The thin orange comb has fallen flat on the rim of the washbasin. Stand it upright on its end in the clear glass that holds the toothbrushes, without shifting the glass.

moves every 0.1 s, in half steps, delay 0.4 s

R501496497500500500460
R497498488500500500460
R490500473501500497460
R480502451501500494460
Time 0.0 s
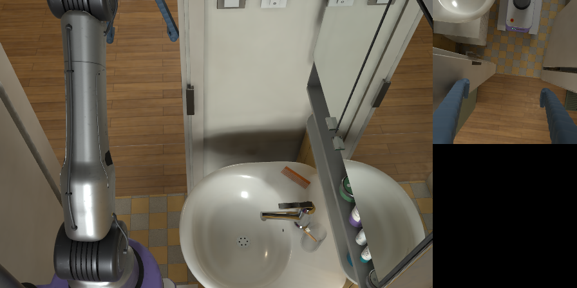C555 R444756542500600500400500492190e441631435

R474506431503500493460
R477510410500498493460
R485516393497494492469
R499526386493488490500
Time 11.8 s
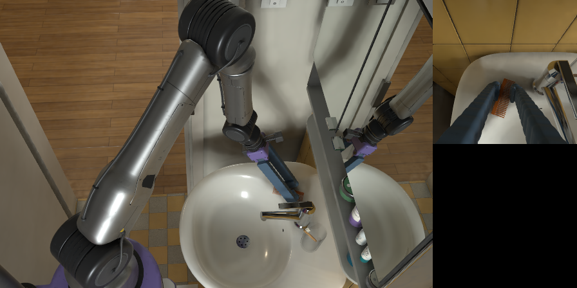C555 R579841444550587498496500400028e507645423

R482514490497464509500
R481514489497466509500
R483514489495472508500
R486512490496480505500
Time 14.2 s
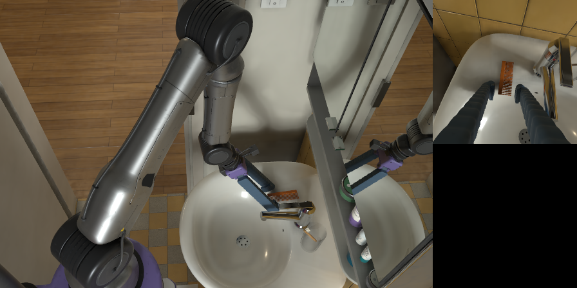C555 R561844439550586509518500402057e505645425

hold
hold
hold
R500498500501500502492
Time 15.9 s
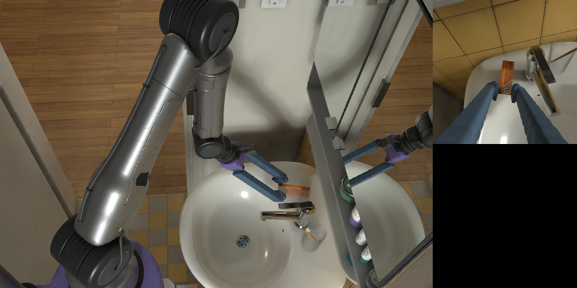C555 R570827441564576510477531408036e497639424

R539464498538544475500
R537466498540542474500
R534466494540540474500
R531468492542538473500
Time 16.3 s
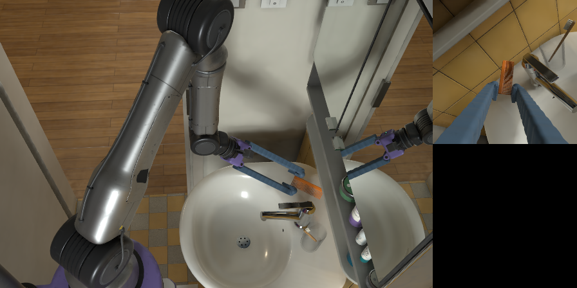C555 R581818442577564505455559433036e495644431

R527472490542538473500
R527474487542536470500
R526476485542536470500
R525480484544534469500
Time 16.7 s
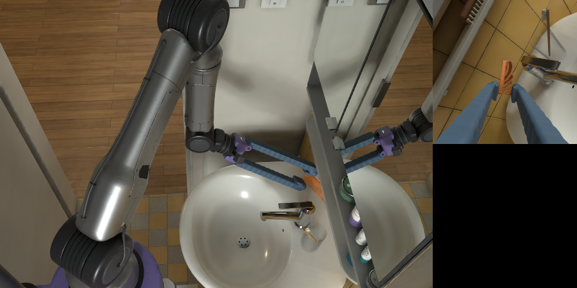C555 R588811441587549497453583471036e494653442

R523484480544532469500
R520486480544530469500
R515486478546528468500
R511486476545528466500
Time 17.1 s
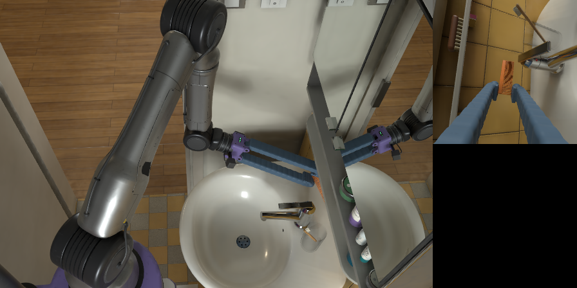C555 R594806439593533485469594512036e494665452

R507484474544526464500
R501482473544526464500
R494478473544524464500
R488474470544524462500
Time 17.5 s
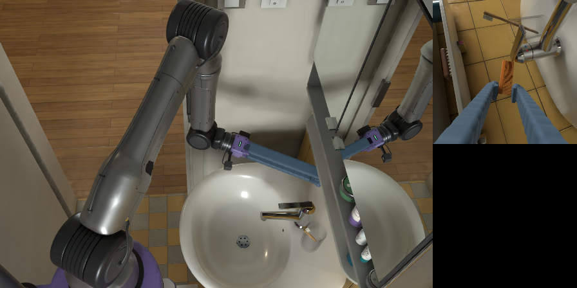C555 R598803434594518472498588548036e496678459

R480468465544524462500
R473466458544526464500
R467464445542530470500
R463464436544534476500
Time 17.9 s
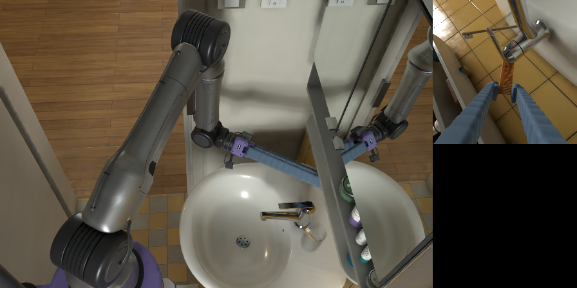C555 R598800429590505457530563571036e498688464

R462472431542536487500
R465480435538534496500
R472490449532528501500
R480496465522520505500
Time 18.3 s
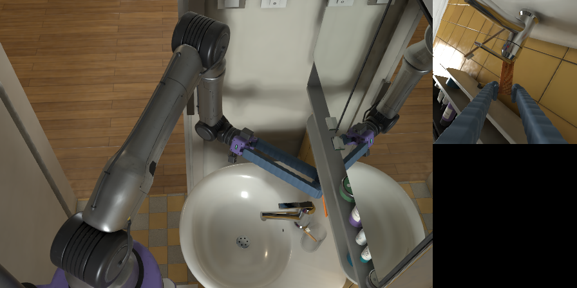C555 R591793419580501440558527577036e498684462

R489498483512510504500
hold
hold
hold
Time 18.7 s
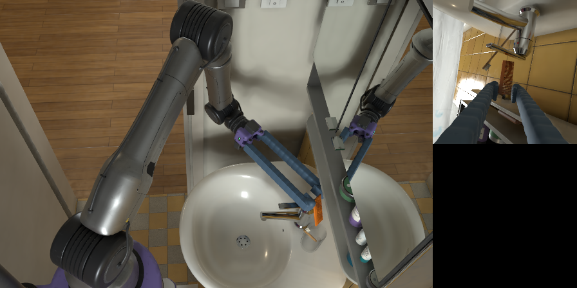C555 R584790406565516426574505567036e498669452

hold
hold
R503506493503506505500
R506516491508514509500
